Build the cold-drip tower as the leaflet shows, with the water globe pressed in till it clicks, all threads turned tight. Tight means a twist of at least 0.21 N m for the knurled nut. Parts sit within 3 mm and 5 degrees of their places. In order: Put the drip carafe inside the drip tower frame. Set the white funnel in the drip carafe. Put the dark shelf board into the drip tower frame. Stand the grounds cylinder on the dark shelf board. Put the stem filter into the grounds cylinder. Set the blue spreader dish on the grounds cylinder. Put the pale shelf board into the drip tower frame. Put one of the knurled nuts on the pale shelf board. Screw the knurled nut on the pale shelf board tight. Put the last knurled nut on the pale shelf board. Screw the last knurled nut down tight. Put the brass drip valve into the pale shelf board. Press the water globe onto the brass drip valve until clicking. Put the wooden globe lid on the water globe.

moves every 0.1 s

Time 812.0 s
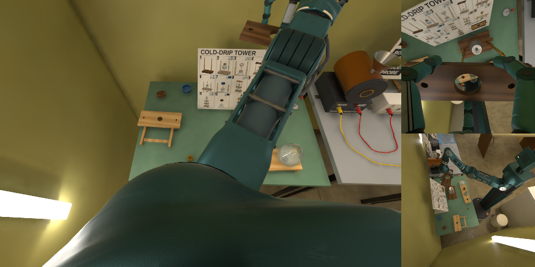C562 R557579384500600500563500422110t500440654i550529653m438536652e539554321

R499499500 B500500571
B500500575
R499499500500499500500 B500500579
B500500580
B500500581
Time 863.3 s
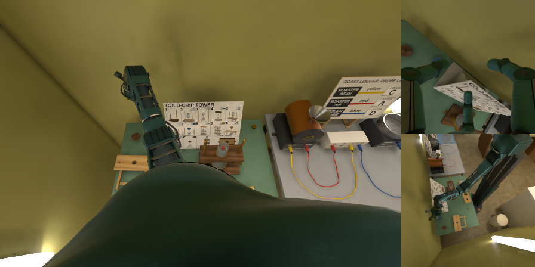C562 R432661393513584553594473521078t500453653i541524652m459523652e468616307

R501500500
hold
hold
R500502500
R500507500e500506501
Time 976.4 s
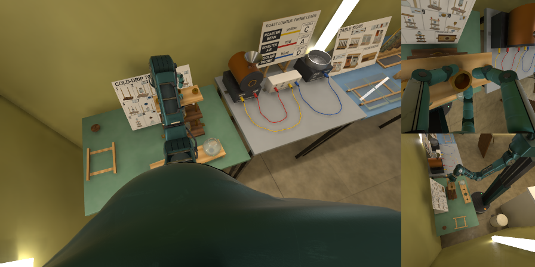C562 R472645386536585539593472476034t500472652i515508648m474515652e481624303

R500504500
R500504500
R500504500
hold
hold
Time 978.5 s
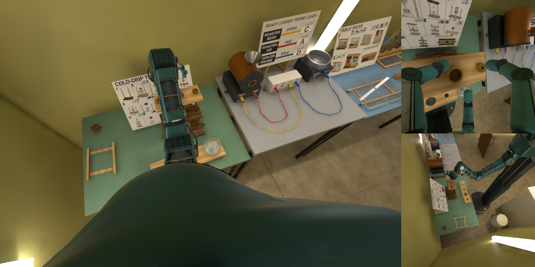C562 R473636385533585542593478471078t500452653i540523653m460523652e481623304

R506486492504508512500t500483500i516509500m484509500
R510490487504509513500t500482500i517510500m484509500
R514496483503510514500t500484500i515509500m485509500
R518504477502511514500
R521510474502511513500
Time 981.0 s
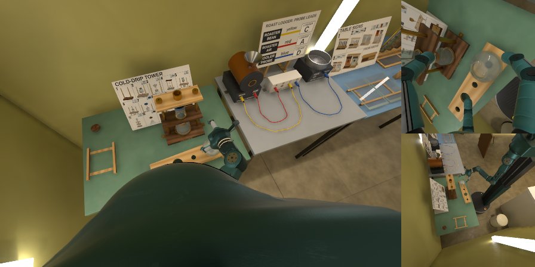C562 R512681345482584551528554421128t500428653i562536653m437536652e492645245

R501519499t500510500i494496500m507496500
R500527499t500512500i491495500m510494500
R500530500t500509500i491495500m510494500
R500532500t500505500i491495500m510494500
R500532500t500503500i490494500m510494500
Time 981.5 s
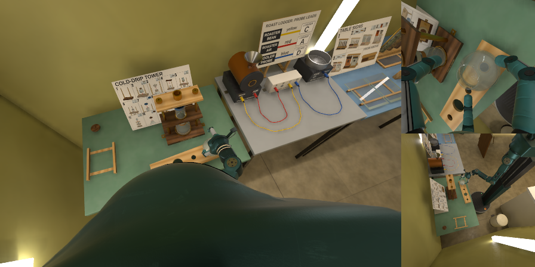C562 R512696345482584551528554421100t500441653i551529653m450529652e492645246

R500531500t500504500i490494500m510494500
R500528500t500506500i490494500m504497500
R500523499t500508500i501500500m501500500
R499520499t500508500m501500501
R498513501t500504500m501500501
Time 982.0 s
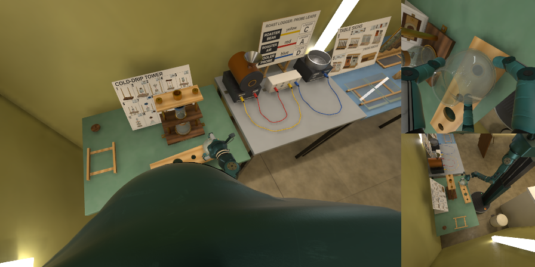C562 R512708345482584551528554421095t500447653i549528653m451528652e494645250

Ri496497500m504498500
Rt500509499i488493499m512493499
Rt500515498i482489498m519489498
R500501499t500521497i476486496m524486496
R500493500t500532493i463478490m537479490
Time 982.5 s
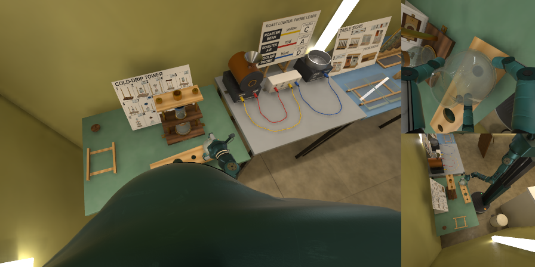C562 R512708345482584552528554421092t500447652i548528652m452527652e494645250

R500483500t500538489i456474484m544474484
R499471500i456474484
R499465499i456474484
R500457500500499500500i456474484
R499451501t500536490i456474483m544474483
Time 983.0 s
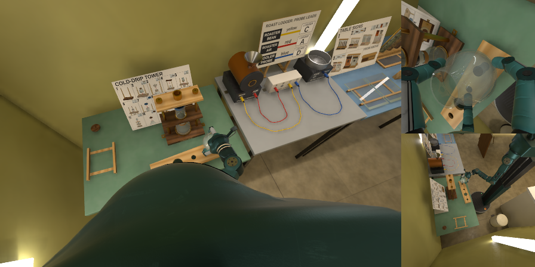C562 R512692345482584551528554421091t500449652i548527652m453527652e492645246

R499448502500499500500
R498448503
R496447504501498500500
R494447505
R492448507500498501500
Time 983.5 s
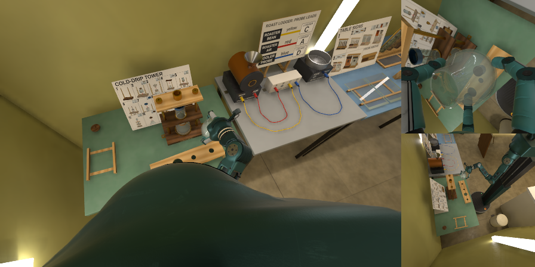C562 R510661347481584551530554422091t500449652i547527652m453527652e494645249

R489450510500497501500i456473484
R484455516500497500500
R477460522500497500500
R471467527500496500500
R468472530500495500500i456473483
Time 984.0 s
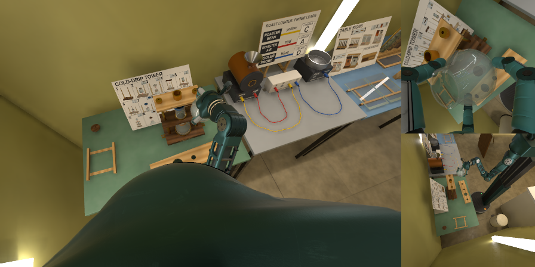C562 R498639358478584549536554424091t500449652i547527652m453527652e500643266

R467474531500495500500i456473483
R467474532501495501500i456473483
R467474531501494501500i456473483
R467474531500494500500i456473483m544474483
R468479531500494500500i456473483m544474483
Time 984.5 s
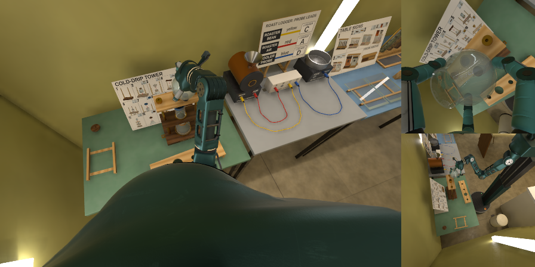C562 R479626375473585546543553427091t500449652i547527652m453527652e499635288

R470486530501494500500i456473483m544474483
R479499521501496500500i456473483m544474483
R489509511501497500500i456473483m544474483
R497508503i456473483m544474483
Ri456473483m544474483
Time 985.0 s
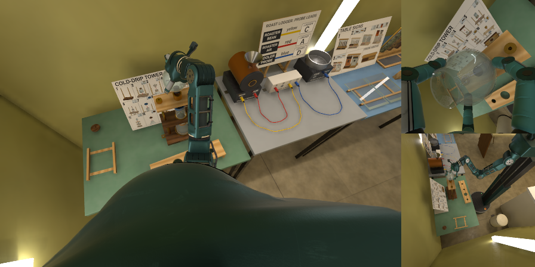C562 R471626383470584545548554431091t500449652i547527652m453527652e495631295

Ri456473483m544474483
R500500500i456472483m544474483
Ri456472483m544474483
R500501500501500501500i456472483m544474483
R501503499501500502500i456472483m544474483
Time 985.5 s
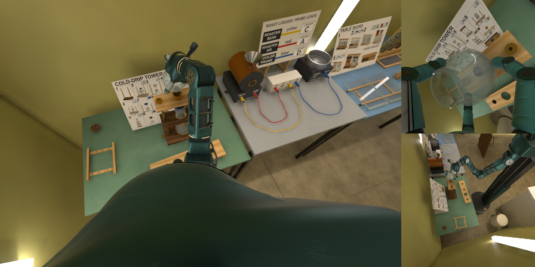C562 R471627383469583546547555431091t500449652i547527652m453527652e496631295

R501504499i456472483m544474483
R501504500i456472483m544474483
R500504500i457472483m544474483
R500505500i457472483m544474483
R500505499i457472483m544474483
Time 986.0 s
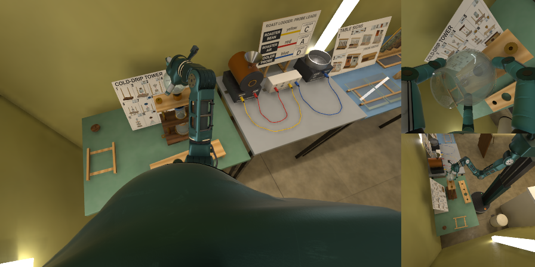C562 R471630383469583546547555431091t500449652i547527652m453527652e496632293

R500505499i457472483m544473483
R500505500i457472483m544473483
R500505500i457472483m544473483
R500504499i457472483m544473483
R500504499i457472483m543473483
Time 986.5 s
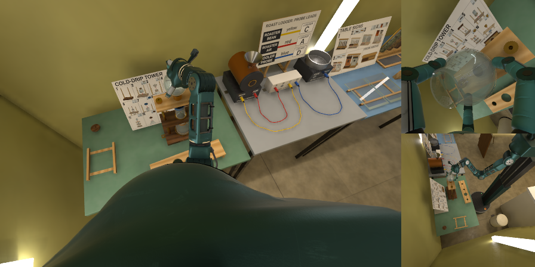C562 R471633383468583546547555431091t500449652i547527652m453527652e496633291

R500504500i457472483m543473483
R500504500i457472483m543473483
R501503500i457472483m543473483
Ri457472483m543473483
Ri457472483m543473483
Ri457471483m543473483
Ri457471483m543473483
R500503500i457471483m543473483
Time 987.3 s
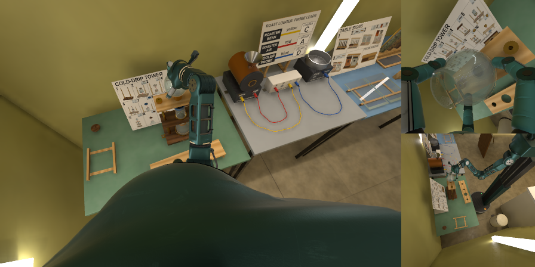C562 R471634383468583546547556431091t500449652i547527652m453527652e496634291

R500505500i457471483m543473483
R500507499i457471483m543473483
R500510500i457471484m543473483
R500512501i458471484m543473483
R500514501i458471484m543473484
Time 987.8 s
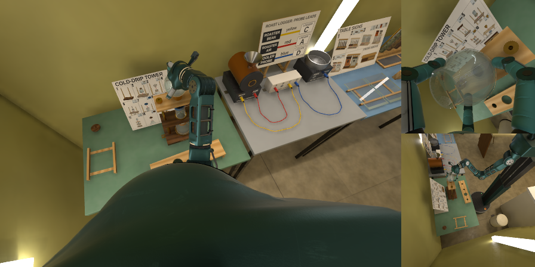C562 R471635384468582547546557432091t500448652i547527652m453527652e496634290

R500516501i458471484m542473484
R500517501
R499519501
R499520501
R499522502
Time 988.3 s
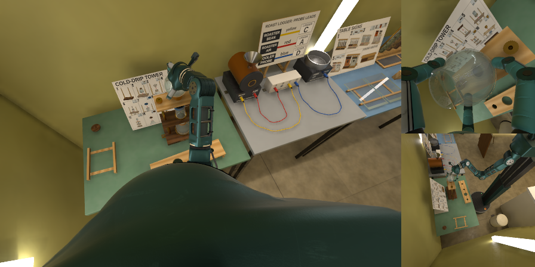C562 R471635384468582548546558433091t500447652i547527652m453527652e495635290

R499523502
R499525502
R499527502
R499503505499500500500
hold
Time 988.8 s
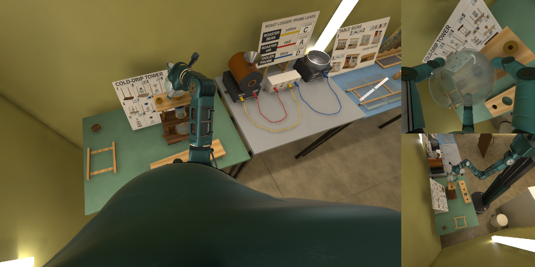C562 R471635384468582548546558433091t500448652i547527652m453527652e495635291

hold
hold
hold
Rm545474484
Rt500530494i463479490m537479490
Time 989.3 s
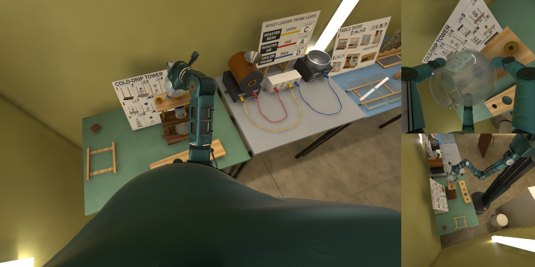C562 R471635384468582548546557432091t500448652i547527652m453527652e496634290

Rt500512499i485492499m515491499
R500504503t500499500i500500501m500500501
R500503503t500499500i501500500m499500500
R500501503t500498500i501501500m499501500
R499494503t500498500i501501500m499500500
R500483502t500495500i504502500m497502500
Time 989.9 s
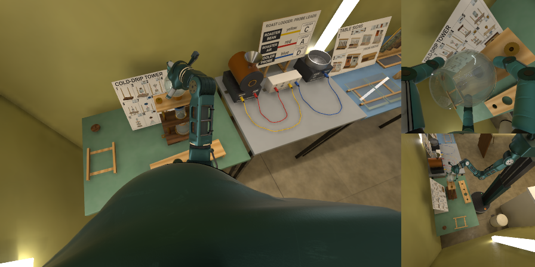C562 R471635384468582548546557432097t500445652i549529652m450529652e496634290

R500470500t500490500i509505500m492504500
R500463499t500490500i510506500m491505500
R500467500i505503500m494504500
R500477500i501500500m499501500
R500488500i498499500m502499500
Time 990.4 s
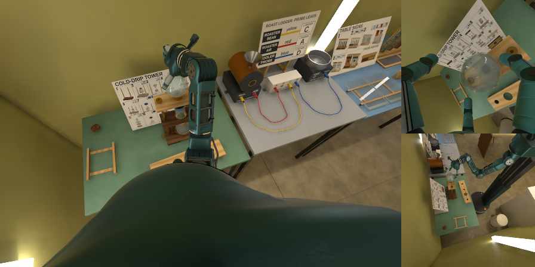C562 R471619384468582548546558433118t500434652i559534652m441534652e496629299

hold
hold
hold
R499490500500497499500t500505500i496498500m505497500
R496478500499493498500t500511500i491495500m510494500
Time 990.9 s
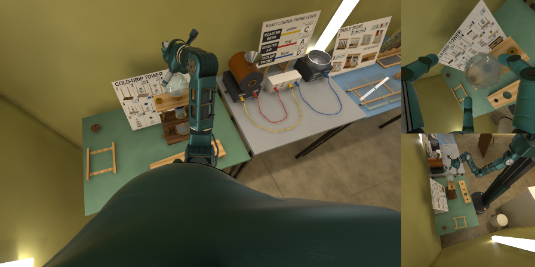C562 R471614384467582547549557434111t500436652i556532652m445532652e496627301

R486470499498489496500t500511500i490494500m512493500
R474469498498486495500t500508500i490494500m511493500
R460481496498485495500t500505500i490494500m511494500
R451497494498486495500t500504500i490494500m511494500
R447509492498489496500t500505500i490494500m510494500
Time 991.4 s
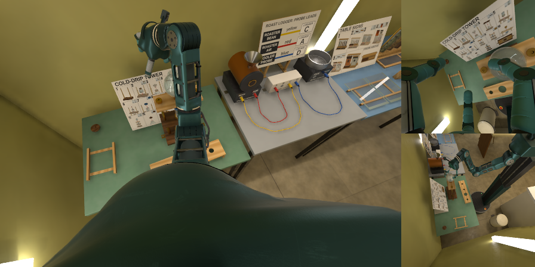C562 R452605381465587535569549447078t500448652i540523652m462522652e489617312

R448516492499491497500t500508500i490494500m510494500
R450519490500493499500t500512500i490494500m510494500
R451521488500493500500t500512500i490494500m510494500
R452522487500493500500t500511500i490494500m509495500
R453522486500494500500t500511500i494497500m504498500
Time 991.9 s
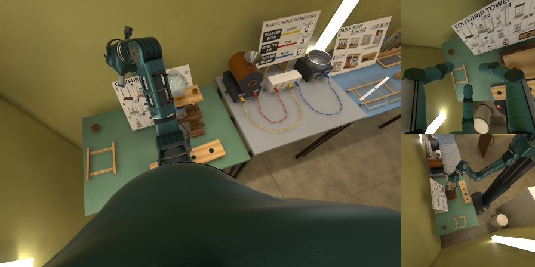C562 R424616375462588529577547456046t500464652i526515653m476514652e476619307

R453524484500495501500t500511500i495497500m504498500
R454524482500495502500t500502500i496498499m503498499
R455524481500495502500t500510496i482490492m518490492
R456524481500495502500t500503500i499499500m501500500
R456525480500495503500m497502502
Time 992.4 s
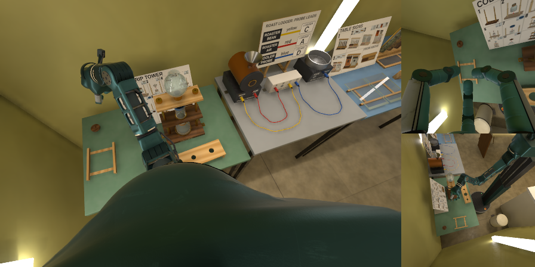C562 R399630365457587525579549464024t500475651i516509650m485509649e466624298

R457525480500495503500t500500502
R458526479500496503500t500506498i492495497m508495497
R458527480500496503500t500501501i501501501m499501501
R460528481500496503500t500499501i502501501m498501501
R463529482500496503500
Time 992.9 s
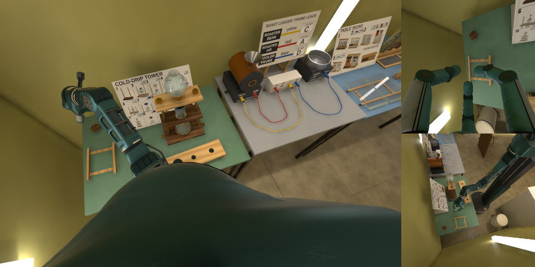C562 R376645354452585521579553470030t500476652i520511652m480511652e460626290

R467533484500496503500
R472533486500497503500
R481529491500498502500
R491522496
R497512499
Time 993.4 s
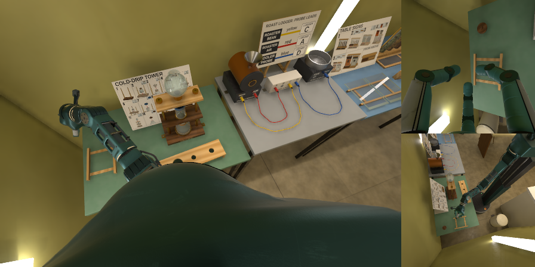C562 R365659349448584519579555473032t500475652i521512653m479512653e456625287

hold
hold
hold
B501500500
B507500501
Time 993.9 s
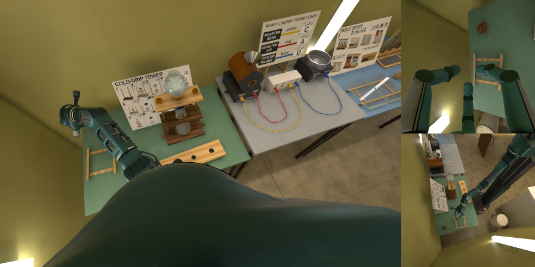C562 R365660349448583519579555473032t500475652i521512653m479512653e456626287

B519500502
B532500502
B543500503
B552500505
B559500506
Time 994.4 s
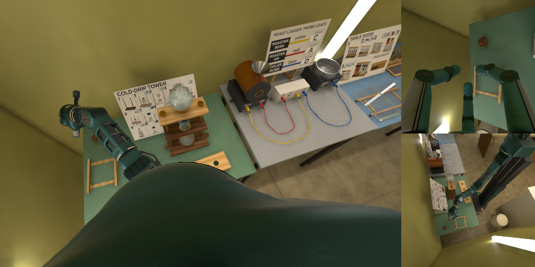C562 R365660349448583519579555473032t500475652i521512653m479512653e457626284

B562500505
B562500506
B559500506
B553500505
B543500504
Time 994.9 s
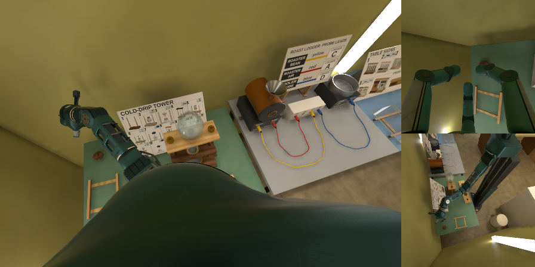C562 R365660348448584518579555473032t500475652i521512653m479512653e457625283

B532500503
R501498496 B519500502
hold
hold
hold
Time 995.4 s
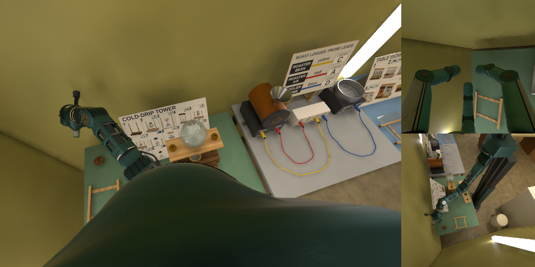C562 R365660349448583519579555473032t500475652i521512653m479512653e456626287

hold
hold
hold
hold
hold
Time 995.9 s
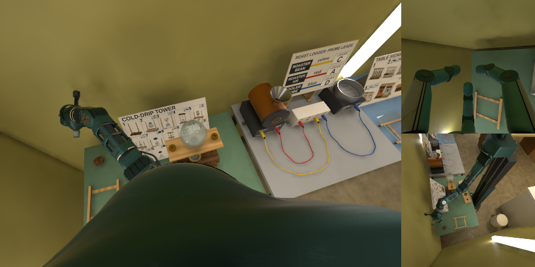C562 R365660348448584518579555473032t500475652i521512653m479512653e456626286

hold
R500501500
R500506501e500506500
R500512501e500513500
R500517500e500518500
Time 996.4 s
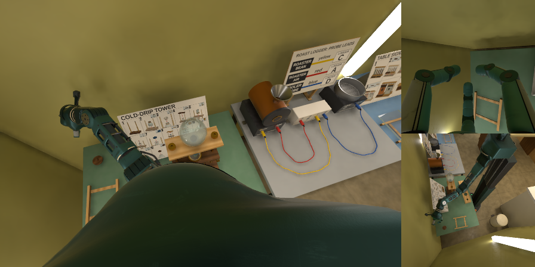C562 R365660349448584518579555473032t500475652i521512653m479512653e456626287

R500521500e500520500
R500525499e500521500
R500525500e500521500
R500523500e500521500
R500521500e500521500
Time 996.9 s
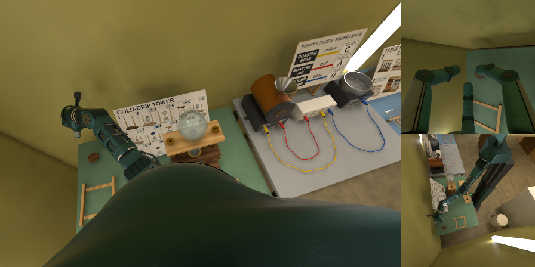C562 R365662349448584518579555473032t500475652i521512653m479512653e456624287

R500521500e500521500
R500520500e500521500
R500521500e500521500
R500519500e500521500
R500520500e500521500
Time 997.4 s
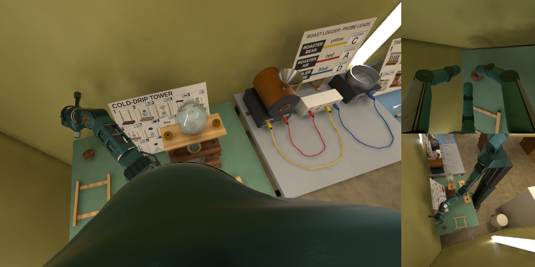C562 R365662349448583519579555473032t500475652i521512653m479512653e456626287

R500520500e500521500
R500520500e500521500
R500521500e500521500
R500521500e500521500
R500521500e500521500
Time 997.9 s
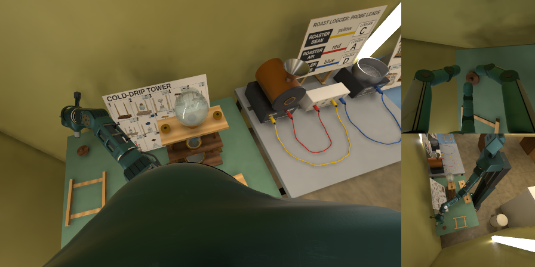C562 R365662349448583519579555473032t500475652i521512653m479512653e456624287

R501521500e500521500
R501521500e500521500
R500519500e500520500
R500515500e500520500
R500510500e500516500
